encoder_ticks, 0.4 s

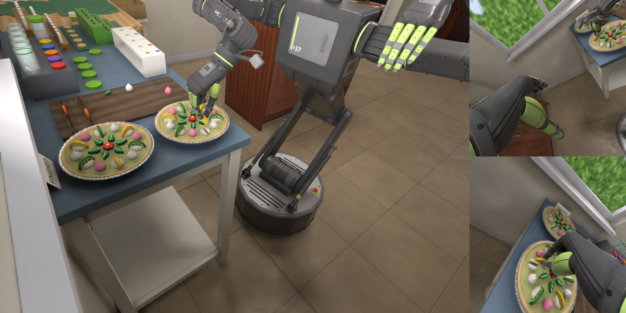R joints 101 12 -96 81 63 -83 85, 589 -13 949, 2 -1 -100, 97 -25 2, 0, tips 15 40 124, 17 56 125, 7 45 63, -10 42 56, -22 42 51. L joints 116 77 -54 128 104 -112 53, 297 308 1145, 0 0 -100, -100 0 0, 96, tips 15 12 123, 21 -106 124, 4 -106 125, -13 -107 122, -28 -104 102. Torso joints 338. Base. Camera 981 431 1339, -57 -46 -68, -68 72 8
3193,2185,951,2965,2760,1098,3017,0,15,40,124,17,56,125,7,45,63,-10,42,56,-22,42,51,3363,2921,1438,3500,3230,779,2647,96,15,12,123,21,-106,124,4,-106,125,-13,-107,122,-28,-104,102,338,0,0,2048

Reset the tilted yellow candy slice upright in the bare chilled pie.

3186,2173,950,2953,2753,1104,3019,0,17,51,121,18,46,122,7,45,63,-11,42,56,-22,42,51,3363,2921,1438,3499,3230,780,2647,96,15,12,123,21,-106,124,4,-106,125,-13,-107,122,-28,-104,102,338,0,0,2048
